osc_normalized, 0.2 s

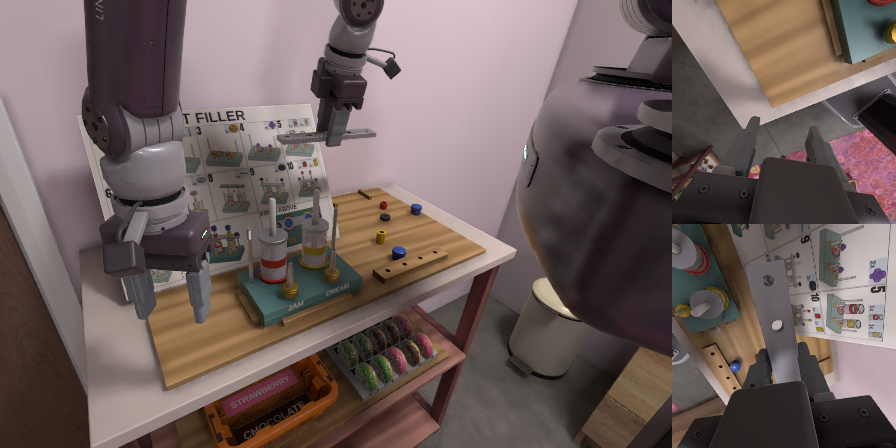R 488 -188 268, 25 -15 -96, 82 -48 29, 34. L 463 191 133, 1 0 -100, -87 -50 -1, 57. Base. Camera 148 371 438, 42 -76 -49, -85 -52 7

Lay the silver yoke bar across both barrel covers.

[-0.043, 0.277, -0.072, -0.011, -0.003, 0.058, 0.50, 0.000, 0.000, 0.000, 0.000, 0.000, 0.000, -0.21, 0.000, 0.000, 0.000]
